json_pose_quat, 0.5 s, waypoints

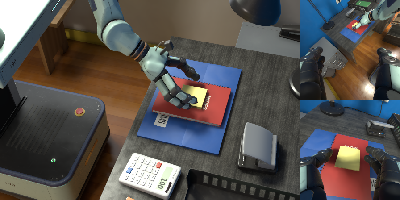R 731 -100 59, 80 0 -60, 10 -99 13, 96, tips 0 -63 176, 15 55 178, -15 55 178. L 462 233 283, 60 -46 -66, -70 -70 -14, 152, tips 0 92 177, 15 -91 178, -15 -91 178. Camera 947 -1018 1073, -24 62 -75, 95 31 -4
{"right": {"position": [0.731, -0.100, 0.059], "rotation": [0.035, 0.891, 0.071, 0.448], "gripper": 0.096, "thumb": [0.000, -0.063, 0.176], "index": [0.015, 0.055, 0.178], "middle": [-0.015, 0.055, 0.178]}, "left": {"position": [0.462, 0.233, 0.283], "rotation": [0.095, 0.831, -0.373, 0.401], "gripper": 0.152, "thumb": [0.000, 0.092, 0.177], "index": [0.015, -0.091, 0.178], "middle": [-0.015, -0.091, 0.178]}}

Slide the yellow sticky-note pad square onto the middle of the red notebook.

{"right": {"position": [0.684, -0.117, 0.128], "rotation": [0.033, 0.890, 0.077, 0.448], "gripper": 0.126, "thumb": [0.000, -0.078, 0.177], "index": [0.015, 0.074, 0.178], "middle": [-0.015, 0.074, 0.179]}}
